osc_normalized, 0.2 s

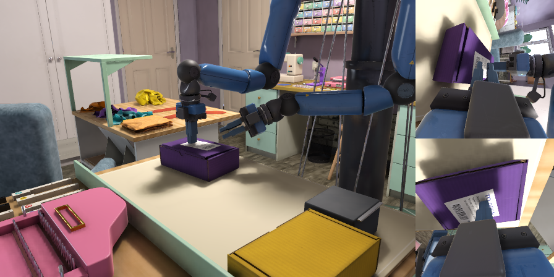R 521 -261 100, 0 0 -100, 17 -98 0, 0. L 463 -159 133, 82 -45 -35, 7 -54 84, 12. Base. Camera 1109 634 423, -56 -77 -29, -80 60 -3

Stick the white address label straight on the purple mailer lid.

[-0.004, 0.025, -0.046, 0.000, 0.000, 0.000, 1.00, -0.082, 0.185, 0.100, 0.005, -0.008, -0.001, -0.11, 0.000, 0.000, 0.000]
